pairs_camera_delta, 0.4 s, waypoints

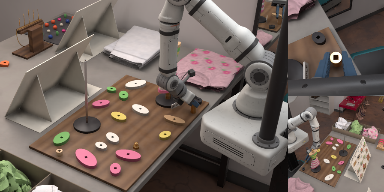R 211 29 2035, 53 40 75, 59 45 -67, 23. Camera 1144, 4 -85 -52

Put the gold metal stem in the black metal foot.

position x=-71 y=-70 z=-70 rotation rx=+1.2 ry=-20.0 rz=-12.1 grip=-22
